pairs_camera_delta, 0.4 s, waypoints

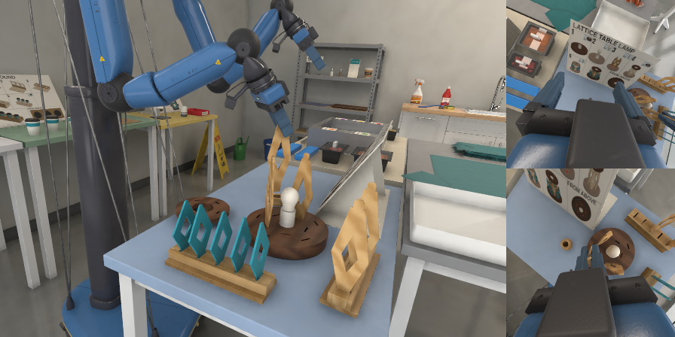R 82 -97 773, 46 77 45, 35 31 -88, 8. L 223 -344 1015, 58 81 10, -23 29 -93, 94. Camera 409, 7 -95 -31

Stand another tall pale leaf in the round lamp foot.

R: position x=-1 y=+55 z=+7 rotation rx=+1.0 ry=-6.1 rz=-2.4 grip=-8 | L: position x=+0 y=+0 z=+0
